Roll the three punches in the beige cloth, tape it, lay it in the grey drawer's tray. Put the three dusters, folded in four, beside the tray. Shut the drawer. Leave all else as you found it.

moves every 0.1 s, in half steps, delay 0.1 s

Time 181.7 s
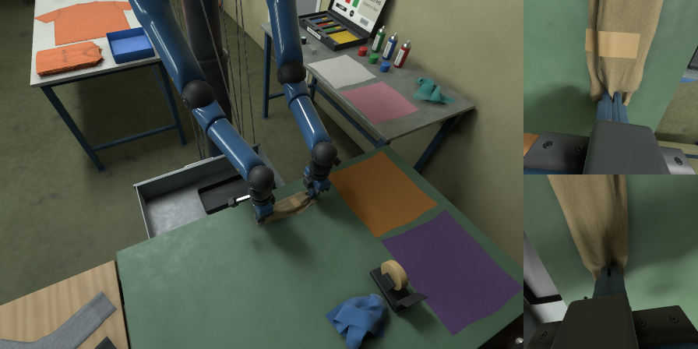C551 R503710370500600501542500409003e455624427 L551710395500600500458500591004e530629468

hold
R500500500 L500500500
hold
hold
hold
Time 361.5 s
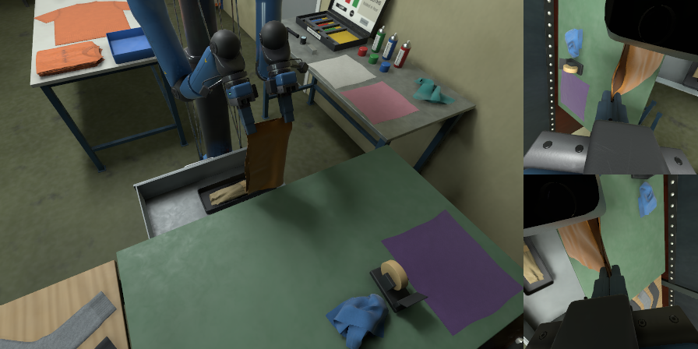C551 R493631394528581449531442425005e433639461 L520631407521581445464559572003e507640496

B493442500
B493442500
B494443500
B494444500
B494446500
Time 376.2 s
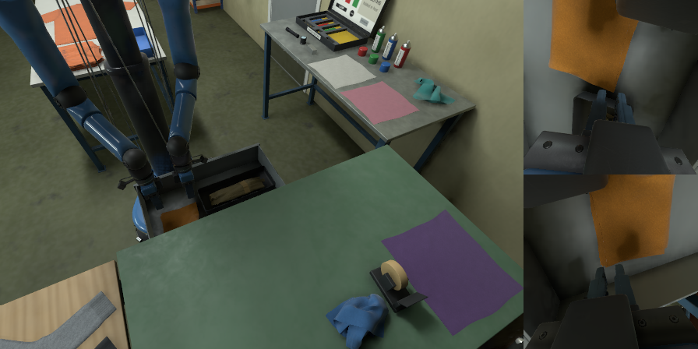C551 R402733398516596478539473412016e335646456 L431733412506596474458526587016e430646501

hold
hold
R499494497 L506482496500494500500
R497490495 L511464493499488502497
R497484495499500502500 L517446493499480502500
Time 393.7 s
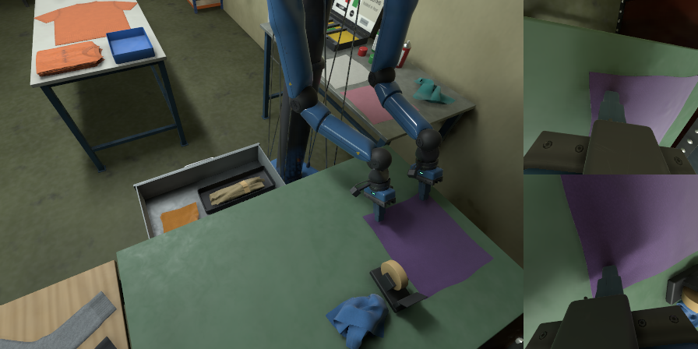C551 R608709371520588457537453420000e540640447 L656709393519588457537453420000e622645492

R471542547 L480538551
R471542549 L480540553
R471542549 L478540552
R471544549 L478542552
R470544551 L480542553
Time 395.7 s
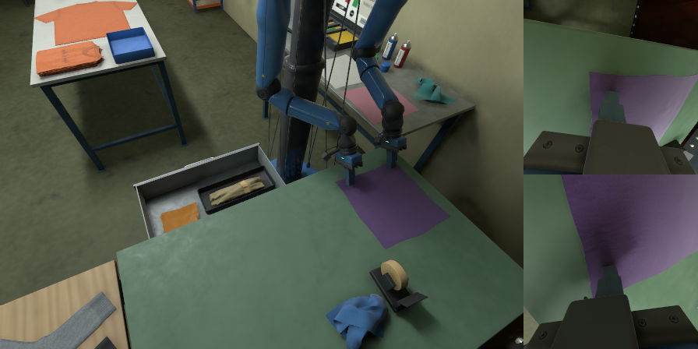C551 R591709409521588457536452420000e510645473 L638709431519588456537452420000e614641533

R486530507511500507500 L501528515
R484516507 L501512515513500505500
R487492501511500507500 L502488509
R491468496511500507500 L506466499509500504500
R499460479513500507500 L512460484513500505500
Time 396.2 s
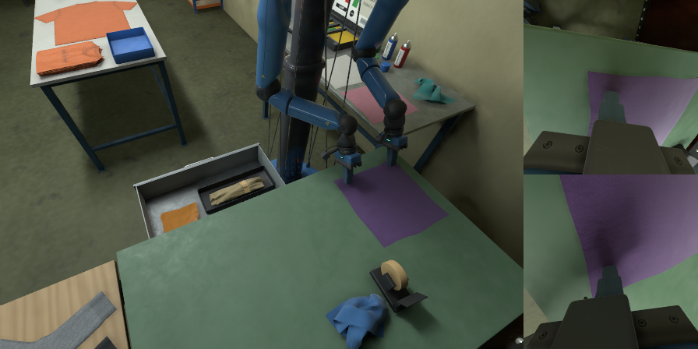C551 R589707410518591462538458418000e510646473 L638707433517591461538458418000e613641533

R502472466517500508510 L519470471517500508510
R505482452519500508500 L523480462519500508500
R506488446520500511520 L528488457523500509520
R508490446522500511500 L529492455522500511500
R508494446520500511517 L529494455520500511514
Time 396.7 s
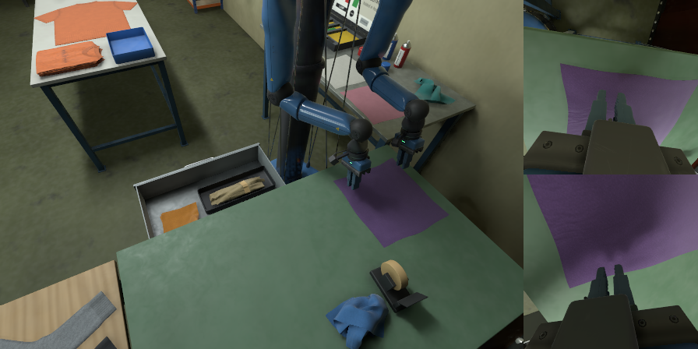C551 R589701398511597477541475412019e521646465 L644700424510597477540475412020e615645516

R509504449519500508500 L526504457519500508500
R511514451517500508510 L526514457517500508510
R511520449517500508500 L526520457517500508500
R513520450515500507500 L526520457517500506500
R511516459511502507500 L522516466513500505500
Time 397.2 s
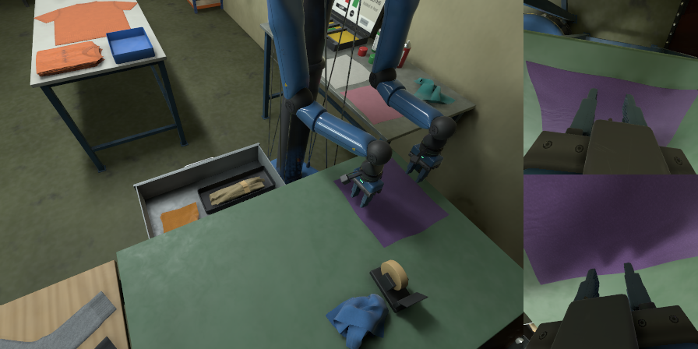C551 R592703384503600495542494409040e536641448 L652703412502600495541494409040e623645492

R508512473507500504500 L516512475507498504500
R503506486504500501500 L507506489
L502500498500500500500
L499500504
hold
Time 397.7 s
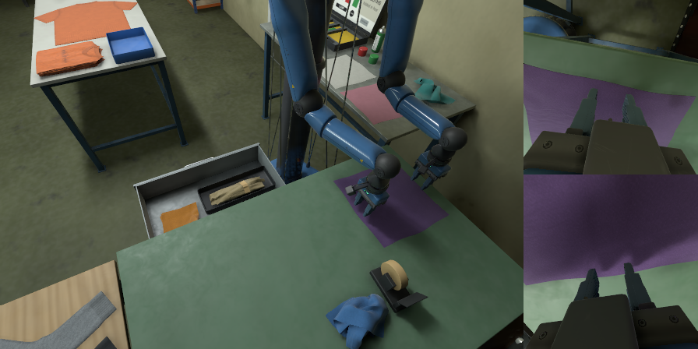C551 R593705379500600500542500409040e542637439 L655705407500600500542500409040e627643482

hold
hold
L500502498
R502502500 L500500498
R500502500
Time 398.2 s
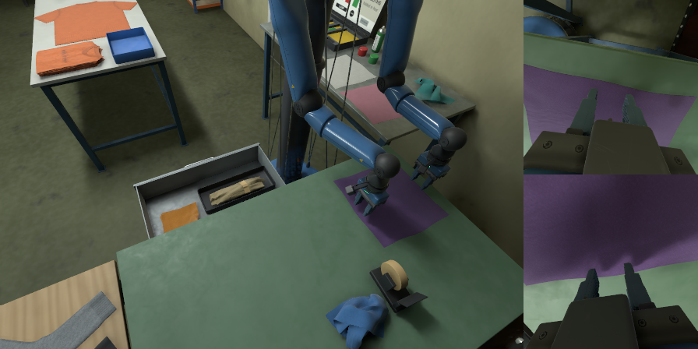C551 R594705379500600500542500409040e542637439 L655705407500600500542500409040e627643482

L500500500
hold
hold
R500506502 L498506500
R500510502500500502500 L496510501
R499514504 L495516503
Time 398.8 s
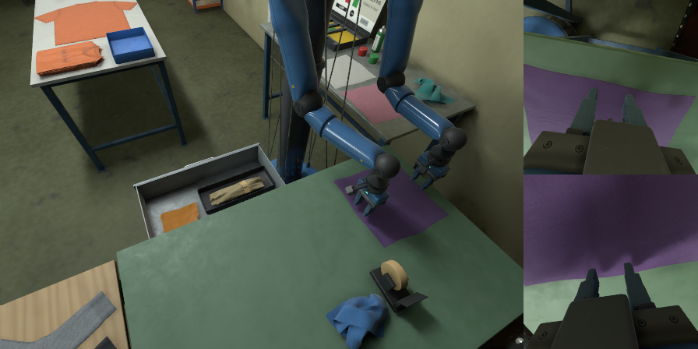C551 R594706379501600500542500409040e542637439 L654705407500600500542500409040e627643482

R499516504 L495518505
R497514503 L495516505
R498510502 L496512501
L498506500
R500502500 L500502500
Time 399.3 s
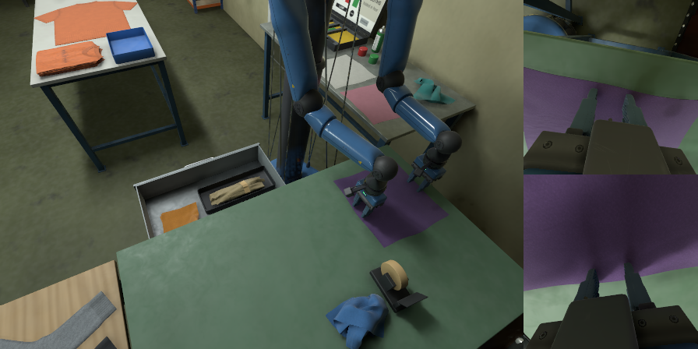C551 R593710379500600500542500409040e542637439 L653710407500600500542500409040e626643482

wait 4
R500498502 L500498502
hold
L500498502
hold
R498498500
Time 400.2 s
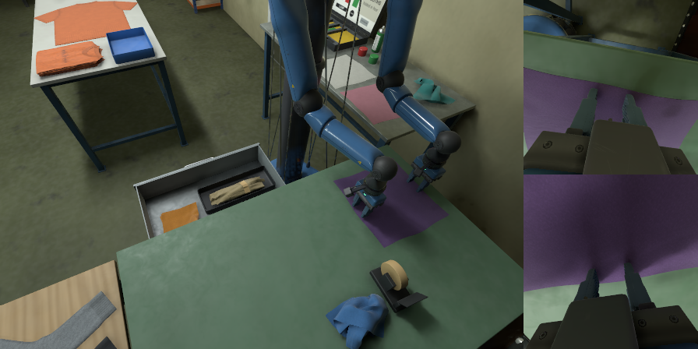C551 R593710380500600500542500409040e542637440 L653709408500600500542500409040e626643483

hold
R500502500
R500504500 L500502500
R500506500 L500504500
R500508500 L500506500
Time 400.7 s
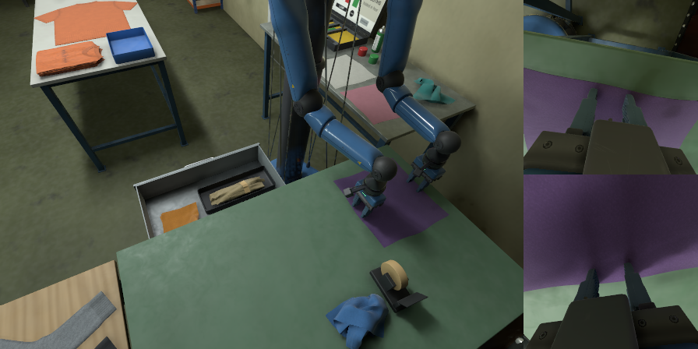C551 R593710380500600500542500409040e542637439 L653710408500600500542500409040e626643483

R500510502
R500508502 L500504500502500500500
R500506502502500500493 L500506498502500500494
hold
L500506500500500500494
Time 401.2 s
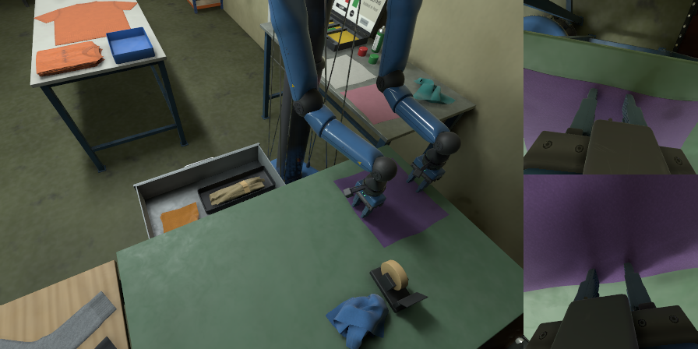C551 R593710380500600500542500409040e542637439 L653710408500600500542500409040e627643482

R500508502
hold
hold
R500508502500500500496 L500506502500500502495
hold
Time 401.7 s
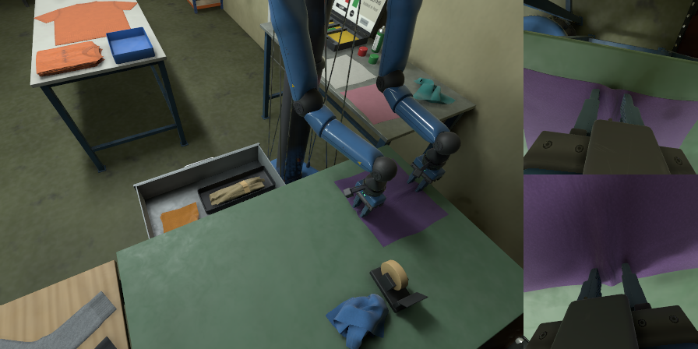C551 R593710380500600500542500409030e542637439 L653710408500600500542500409030e627643482

hold
L500506500
R500508502502500500495 L500506500502500500496
hold
R498508500
hold
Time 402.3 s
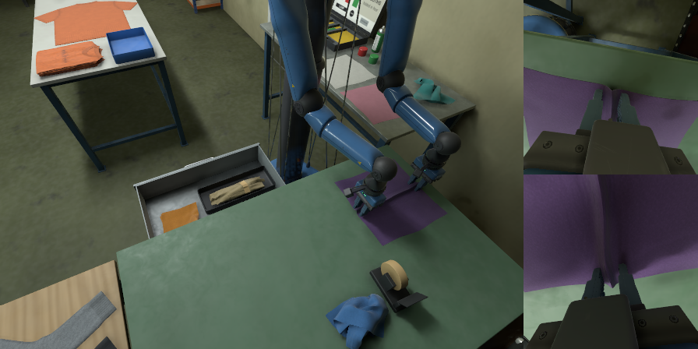C551 R593710380500600500542500409025e542637439 L653710408500600500542500409025e627643482

R500508502500500500495 L500508502500500500495
hold
R498510502 L500506502
hold
R498510502502500500495 L500506500500500500495
hold
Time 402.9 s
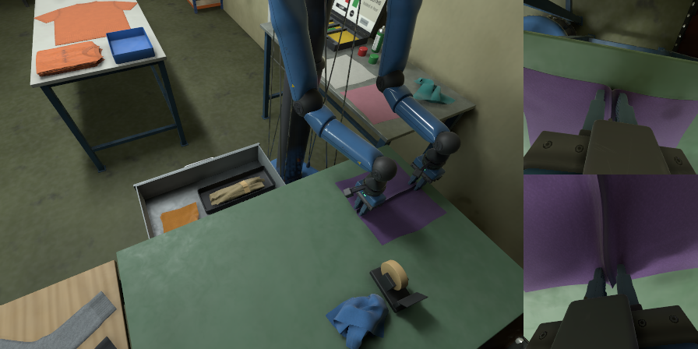C551 R593710380500600500542500409020e542637439 L653710408500600500542500409020e627643482

R498508502
L500508500
R500510502500500502496 L500506500502500502495
hold
R498510502502500500500 L500506500500500500500
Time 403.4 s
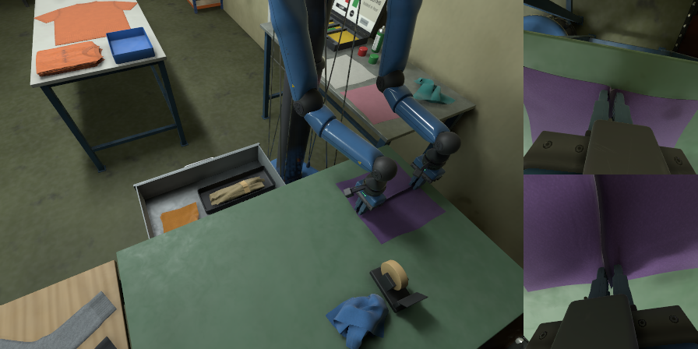C551 R593710380500600499542500409012e542637439 L653710408500600500542500409011e627643482

hold
hold
hold
R498510502500500500494 L500506500500500500495
R498510502500500500494 L500506500500500500495
R498510502502500500494 L500506500500500500495
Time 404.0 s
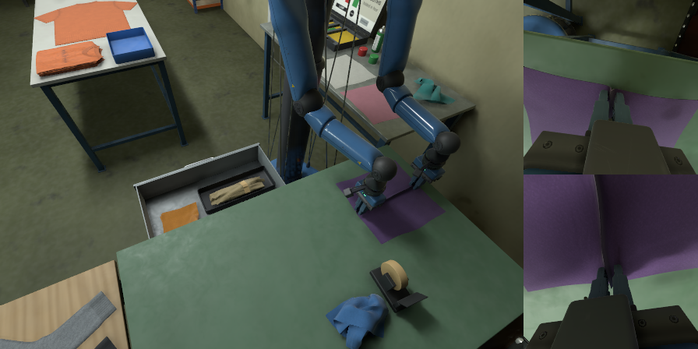C551 R593710380500600499542499409011e542637439 L653710408500600500542500409011e626643482

hold
hold
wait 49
R500500500 L500496500
R498486500 L500484500502502502500
R498468500 L502466498
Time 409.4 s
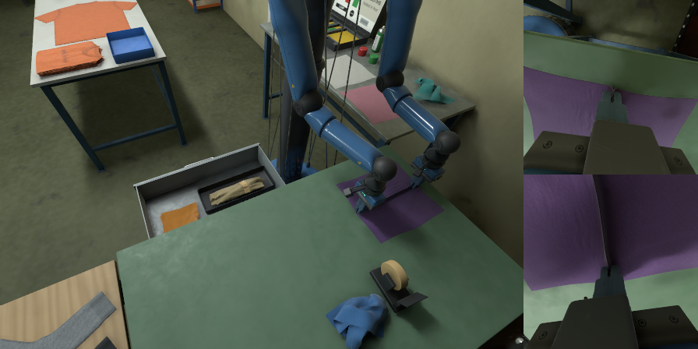C551 R593710380500600500542500409003e542637439 L653709408500600500542500409003e626643482

R498454502 L502454498
R500450502 L500450502
R498450502 L500450502
R496450501496502499500 L500450498496502499500
R493452503494504499500 L499452496495502497500
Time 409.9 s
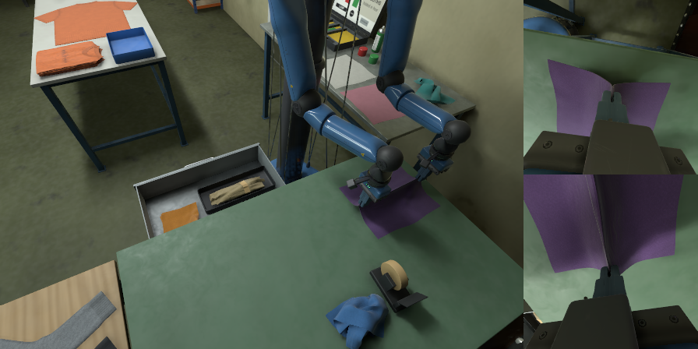C551 R593697380500600500542500409003e541638440 L653697407500600500541500409003e626643482

R491454504492504498500 L498454498495504497500
R491452504492504498500 L497452495493504496500
R490452506492504498500 L497452495491504496500
R488452506493504496500 L497452497493504496500
R489452504493504496500 L497452497493504496500
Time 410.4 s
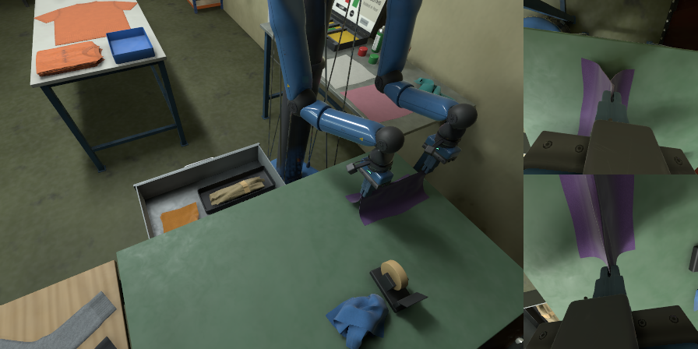C551 R591684381503600492538492408003e538640444 L653684406503600492538492408003e626643484

R488454506492506498500 L495454495493506496500
R479462510492510498500 L488462489493510496500
R468470513492516498500 L481470483494514499500
R463476518494518499500 L476474480494518499500
R460478522496518499500 L474476478494520499500
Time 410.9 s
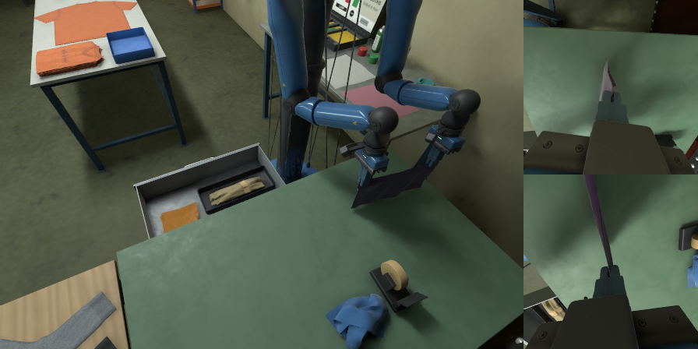C551 R585673384504599485528484405003e534642449 L649673403504599485529485405003e625643484

R460478522496520499500 L472478477494520499500
R463478520494518501500 L472478477494518499500
R470482516496514501500 L480482481497514497500
R477488511498510500500 L487488487498510498500
R488494506498506500500 L493494494498506500500
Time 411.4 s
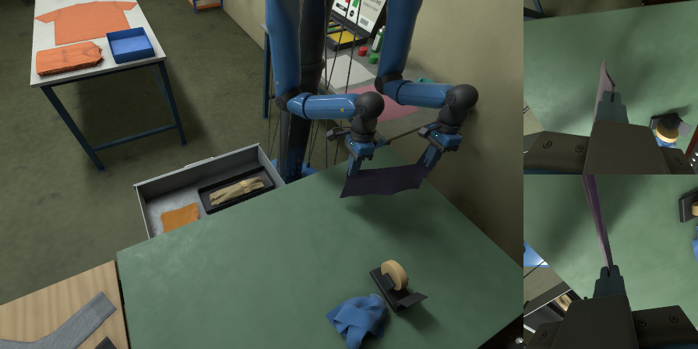C551 R576667389503598480513480403003e528644456 L642667398502598480513480403003e624643481

R496498501 L498498498
hold
hold
hold
hold
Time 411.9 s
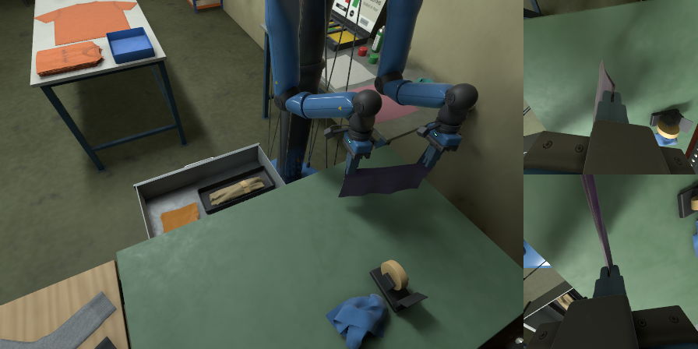C551 R575667389502598479512479403003e527644457 L641667397502598479511479403003e624643480

hold
hold
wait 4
R491500504500504500500 L491500494500504498500
R479498510500510498500 L481500485501510496500
R466498515501516494500 L466500478499516494500
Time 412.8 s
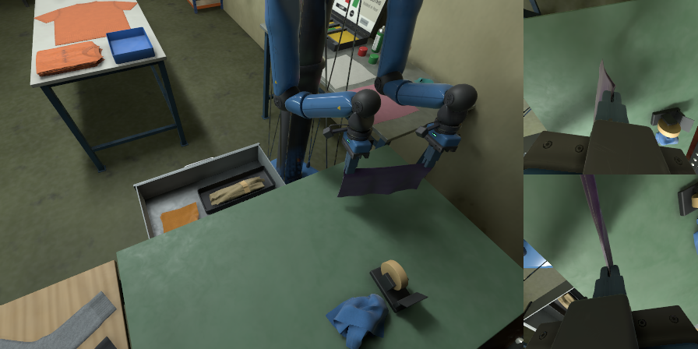C551 R573667390502598479509479403003e526645457 L640667396502598480509480403003e624642480

R457498519500520492500 L455498473500520492500
R452496520500522492500 L449496470500520492500
R454496521500522492500 L450496468500520492500
R457496519500522492500 L452496469499522494500
R457496519499522494500 L451498471499522494500
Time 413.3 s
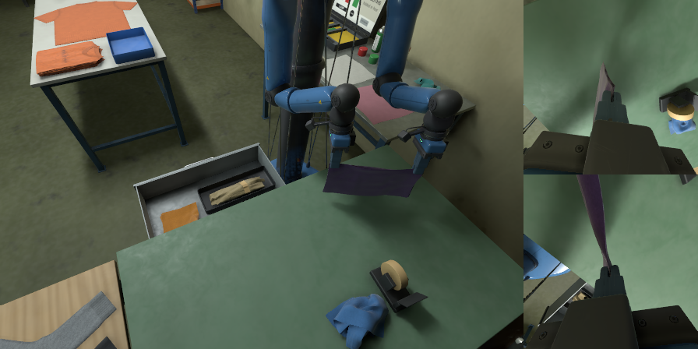C551 R562666395506597478489479403003e519646466 L627666389505598479489479403003e621641475

R457496519499522496500 L451498471499522496500
R459498517500520498500 L449498472498522498500
R461500518500520500500 L447498472500520498500
R463500518500522500500 L447500472500520500500
R464500516500522500500 L446500474500520502500
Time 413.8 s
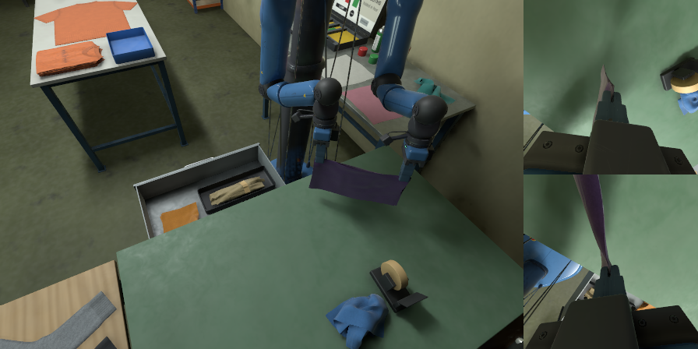C551 R550666401504597477469479407003e513646475 L613666381504597478469480407003e617639468

R464498516500520500500 L448500474500520500500
R464498516500520500500 L449498472500520500500
R463500518500520500500 L447498472500522500500
R468502515500520500500 L446500474500522500500
R471504512500520500500 L448504474500520500500
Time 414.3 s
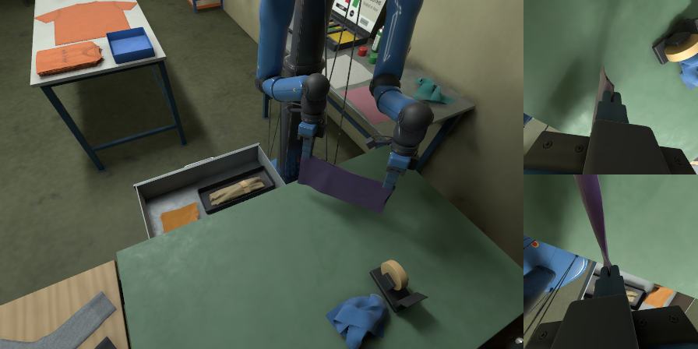C551 R541666405500597476451480415003e510644483 L599666373500598478451480415003e612635461

R473506510502520500500 L449506472500520500500
R475506509502520500500 L448506474500520500500
R475506509500520500500 L448506474500520500500
R475506511500520500500 L448504474500518500500
R477506509500518500500 L448504474500518500500
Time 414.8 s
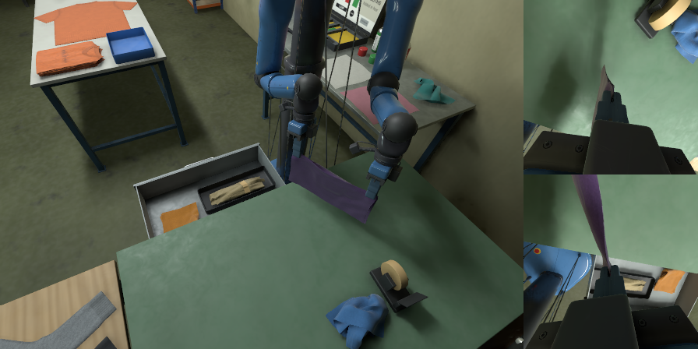C551 R533667408496597477436480426003e509643488 L584668366496598479436481426003e607630454

R477506509500520500500 L448506474500520500500
R479506510500522500500 L448506474500522500500
R486506509502522500500 L448506476500522500500
R490508510502522498500 L446508476500524500500
R492510510500524498500 L448510476500524500500
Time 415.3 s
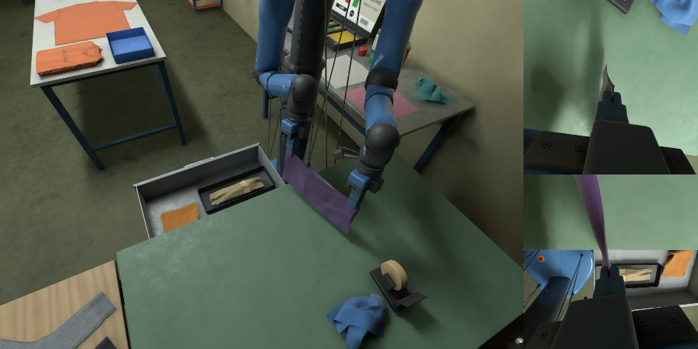C551 R528669410492598479422481440003e509642492 L570670359492598481422482440003e600623446

R492510510500524498500 L448508478500524500500
R493510511500524500500 L449508480500524500500
R500512510500522500500 L456512484500522500500
R506518512500518502500 L472518490500518502500
R519526515499510504500 L500526500497510505500
